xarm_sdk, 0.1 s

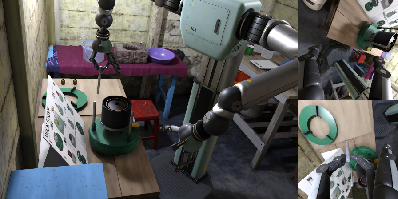R 454 -314 273, 1 -1 -100, -74 67 -1, 6, tips 0 -13 144, 23 88 140, 0 11 146, -23 88 141. L 543 247 224, -4 -55 -84, -7 -83 55, 126, tips 0 76 145, 23 -74 146, 0 -74 147, -23 -74 146. Base. Camera 1170 642 846, -65 -56 -52, -71 69 14
right.set_servo_cartesian([453.9, -314.0, 273.2, -179.2, 0.2, -132.4])
right.set_gripper_position(40)
right.move_thumb(0.0, -12.9, 144.2)
right.move_index(23.0, 88.4, 140.4)
right.move_middle(0.0, 10.8, 146.0)
right.move_ring(-23.0, 87.5, 141.0)
left.set_servo_cartesian([542.9, 247.5, 223.7, 146.8, -0.3, -4.3])
left.set_gripper_position(850)
left.move_thumb(0.0, 75.6, 144.9)
left.move_index(23.0, -73.7, 146.5)
left.move_middle(0.0, -74.0, 146.5)
left.move_ring(-23.0, -73.9, 146.5)
base.move(0.0, 0.0, 0.0)

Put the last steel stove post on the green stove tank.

right.set_servo_cartesian([444.5, -251.7, 275.1, -179.8, 0.3, -131.0])
right.set_gripper_position(0)
right.move_thumb(0.0, -0.8, 138.9)
right.move_index(23.0, 90.0, 139.6)
right.move_middle(0.0, -8.7, 136.5)
right.move_ring(-23.0, 89.4, 140.1)
left.set_servo_cartesian([543.0, 247.8, 223.7, 146.8, -0.3, -4.3])
left.move_thumb(0.0, 75.7, 144.9)
left.move_index(23.0, -73.9, 146.9)
left.move_middle(0.0, -73.4, 146.9)
left.move_ring(-23.0, -74.6, 146.7)
